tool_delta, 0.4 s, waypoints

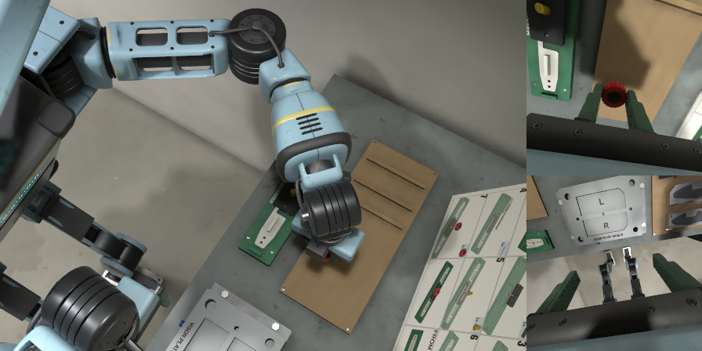R -196 787 107, 0 100 0, -49 0 -87, 110. L 79 984 290, 1 100 0, 85 -1 -52, 35. Base. Camera 1044, -3 91 41, 100 3 0

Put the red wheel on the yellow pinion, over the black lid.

R500500500 L553428500501500500490 B500500500
